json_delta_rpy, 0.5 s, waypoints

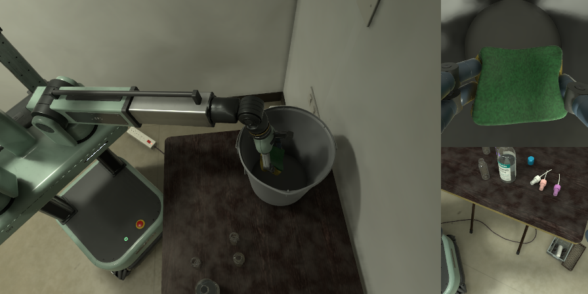R 649 -263 335, 26 72 -64, 95 -32 3, 126, tips 0 -75 146, 12 74 147, -12 74 147. L 657 506 183, 26 14 -95, 48 -88 0, 65, tips 0 44 146, 12 -37 146, -12 -39 147. Camera 862 130 1066, -36 30 -89, 75 66 -8

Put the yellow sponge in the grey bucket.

{"right": {"position": {"x": 0.1, "y": 0.1, "z": -0.1}}, "left": {"position": {"x": -9.2, "y": -6.3, "z": -107.6}, "rotation": {"roll": -5.9, "pitch": 10.3, "yaw": -0.5}, "grip": 0.40, "thumb": {"thumb_x": 0.0, "thumb_y": -5.8, "thumb_z": -0.1}, "index": {"index_x": 0.0, "index_y": 2.1, "index_z": 0.0}, "middle": {"middle_x": 0.0, "middle_y": 4.2, "middle_z": -0.1}}}
